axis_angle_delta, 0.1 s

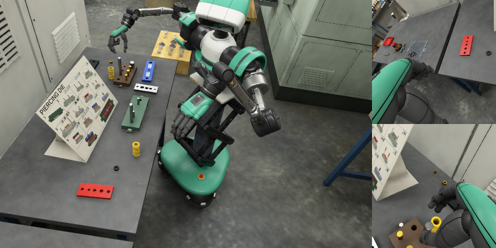R 360 -425 1048, 13 39 -91, 97 -24 3, 42, tips 15 19 125, 24 75 126, 7 75 126, -10 40 66, -21 39 60. L 499 338 1190, 0 0 -100, -100 0 0, 96, tips 15 12 123, 21 -106 124, 4 -106 125, -13 -107 122, -28 -104 102. Base. Camera 964 806 1849, -50 -51 -70, -78 61 11

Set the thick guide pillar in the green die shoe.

right position: -0.1 -0.2 -0.7; rotation: 0.20 0.84 -0.50 0.4; gripper: 4.1; thumb: 0.0 0.1 0.0; index: 0.0 0.0 0.0; middle: 0.0 -0.1 0.0; ring: 0.0 0.0 0.0; little: 0.0 0.0 0.0
left position: 0.0 0.1 -0.1
base: 0.0 0.0 0.0
